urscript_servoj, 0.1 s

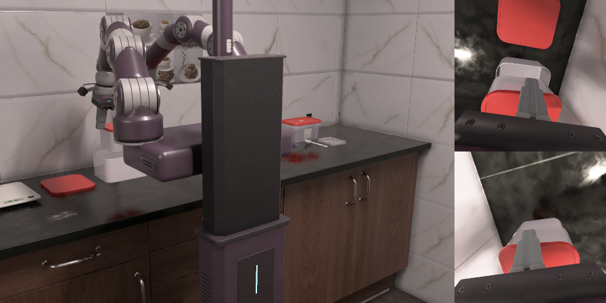R joints -10 40 20 64 -8 47 -74, 596 -114 1053, 17 -7 -98, -98 1 -17, 0. L joints -15 47 10 66 -11 49 -68, 597 78 1056, 17 10 -98, 99 -1 17, 0. Torso joints 805. Base. Camera -1081 750 1411, 78 -58 -25, -60 -80 0
servoj([-0.1789, 0.7038, 0.3469, 1.1159, -0.1345, 0.8171, -1.2906]) # right
rq_move(255) # right
servoj([-0.2648, 0.8119, 0.1791, 1.1569, -0.1943, 0.8592, -1.1918]) # left
rq_move(255) # left
set_torso([0.805])
set_base([0.000, 0.000, 0.0000])

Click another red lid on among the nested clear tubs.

servoj([-0.1863, 0.7003, 0.3456, 1.1163, -0.1135, 0.8141, -1.2996]) # right
servoj([-0.2640, 0.8058, 0.1793, 1.1607, -0.1708, 0.8493, -1.2062]) # left
set_base([0.000, 0.000, -0.0002])
